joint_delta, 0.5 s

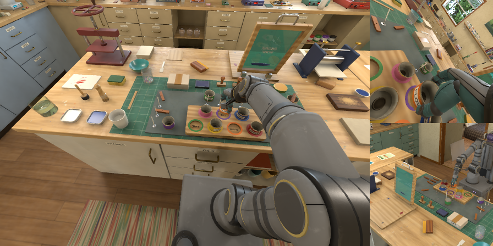R joints 8 -13 7 124 13 32 -26, 443 25 125, 3 -9 -100, 96 26 1, 52, tips 13 7 104, 18 71 105, 3 71 105. Torso joints 470. Base. Head 6 54. Camera 12 166 572, 58 6 -81, 10 -99 0

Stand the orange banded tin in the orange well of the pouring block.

R480426376652569447321485t499504500i500497500m500498500 B500500500
